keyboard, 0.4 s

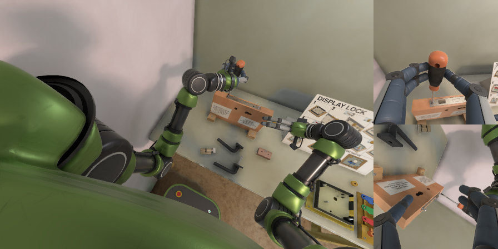R 357 592 329, -78 41 47, -56 -79 -24, 90, tips 0 -54 145, 12 53 147, -12 53 146. L 209 450 501, 56 31 77, 81 0 -59, 25, tips 0 22 145, 12 -20 145, -12 -20 146. Base. Camera 825, 0 88 48, 100 0 0

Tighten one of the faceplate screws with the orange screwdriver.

R> x1 L> d4 q30 x15
